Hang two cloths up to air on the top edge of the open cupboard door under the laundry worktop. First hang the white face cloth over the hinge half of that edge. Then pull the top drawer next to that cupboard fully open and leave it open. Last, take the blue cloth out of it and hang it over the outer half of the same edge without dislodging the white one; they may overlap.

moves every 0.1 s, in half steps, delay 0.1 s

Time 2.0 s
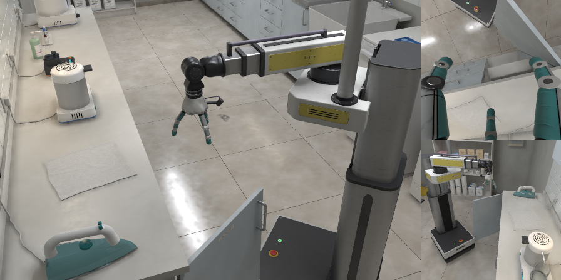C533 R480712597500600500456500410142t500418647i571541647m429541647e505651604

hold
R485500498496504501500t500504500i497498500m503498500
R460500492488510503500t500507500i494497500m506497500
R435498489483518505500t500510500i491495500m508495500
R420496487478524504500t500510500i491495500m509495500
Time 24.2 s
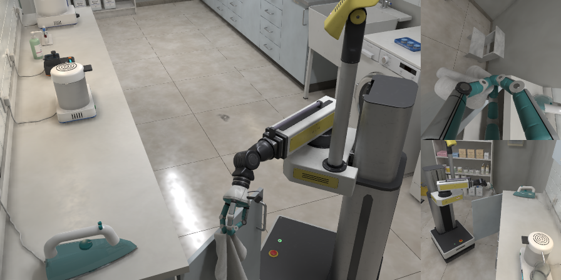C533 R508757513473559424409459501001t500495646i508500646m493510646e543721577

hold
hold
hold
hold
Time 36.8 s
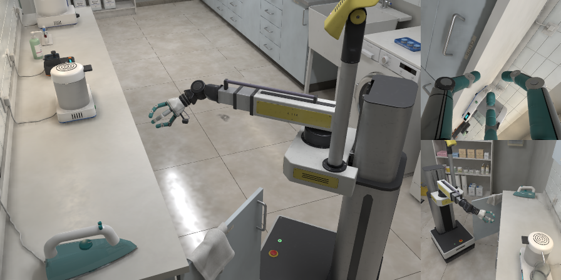C533 R429749680416545471457411485045t500470647i526515646m473515646e504721687

R500524500e500524500
R500536500e500536500
R500548500e498544499
R500558500e498548499
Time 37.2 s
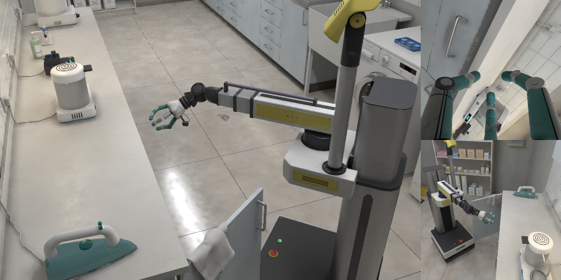C533 R429754680416546471457411485045t500470647i526515646m473515646e504727687

R500560500e496548499
R500558500e498548499
R500556500e498548499
R500554500e500548500
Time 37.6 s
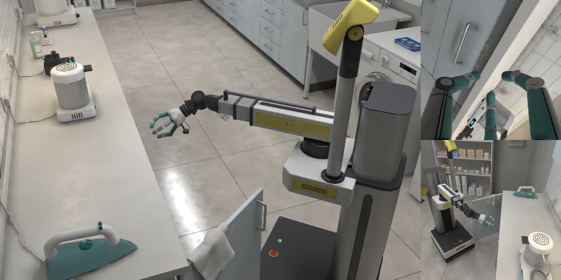C533 R429765680417547471455412485045t500470647i526515646m473515646e503737687

R500552500e500548500
R500554500e500548500
R500554500e500548500
R500554500e500548500
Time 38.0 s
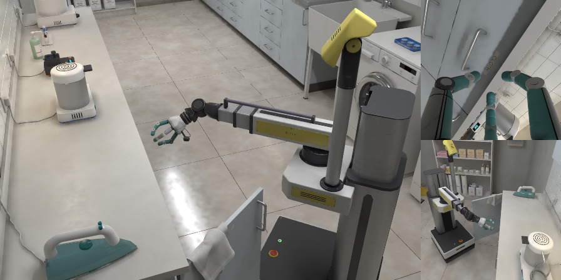C533 R429775680417547471455412485045t500470647i526515646m473515646e503747687

R500554500e500548500
R500554500e500548500
R500552500e500548500
R500552500e500548500
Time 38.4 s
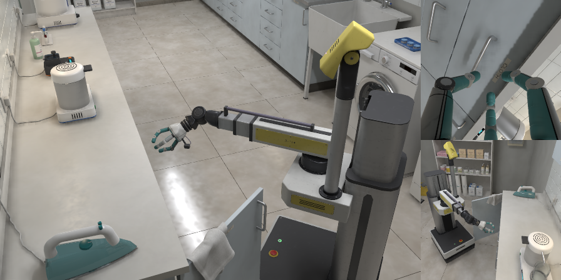C533 R429785680417547471455412485045t500470647i526515646m473515646e503757687

R501550502e500548500
R500544500e502548501
R500532500e502538501
R500518500e502522499
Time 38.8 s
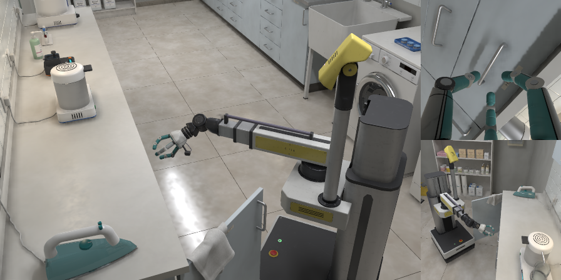C533 R429794680416546471457411485045t500470647i526515646m473515646e504767687

hold
hold
hold
R480508489501500496500
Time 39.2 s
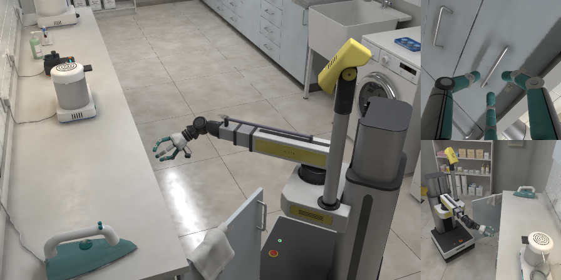C533 R429795680416546471457411485045t500470647i526515646m473515646e504767687

R459516478504500493500
R447520473506500490500
R450520479503500489500
R456520483503500489500
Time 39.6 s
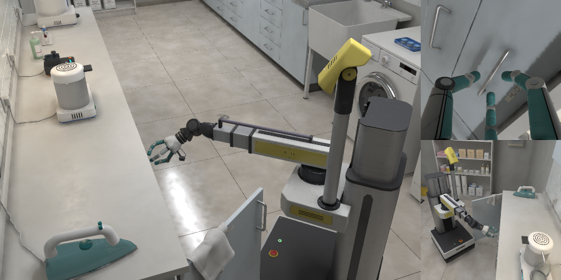C533 R420799676419551472451414483045t500470647i526515646m473515646e494767683

R460518484503500489500
R468516488504500491500
R475514492502500493500
R486508496501500496500
